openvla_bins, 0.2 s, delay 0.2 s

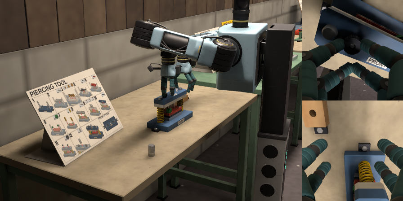R 156 -62 2010, 0 95 30, 85 15 -50, 66, tips 19 -41 131, 19 41 131, -19 41 131, -19 -41 131. L 77 -32 1796, 2 96 30, 14 -30 94, 17, tips 19 16 130, 19 -17 130, -19 -5 126, -19 5 127. Base. Camera 665, -1 -95 -30

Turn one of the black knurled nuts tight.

128 128 128 128 128 128 152 128 128 128 128 128 128 128 128 128 128 128 128 128 129 126 130 149 134 3 128 128 128 128 128 128 128 128 128 128 128 127 128 128 128
